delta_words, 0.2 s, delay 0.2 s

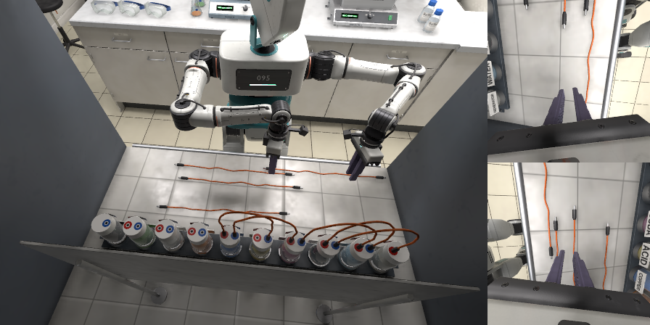R 119 822 521, 0 99 -16, -26 -16 -95, 21. L 419 823 493, -3 99 -16, -10 16 98, 21. Base. Camera 907, 1 83 55, 100 -1 0

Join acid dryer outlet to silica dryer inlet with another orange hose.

R right 25 down 26 away 38 tipaway 9 ccw 8 tipleft 9 L right 56 down 25 away 35 tipaway 8 cw 8 tipright 11 B500500500
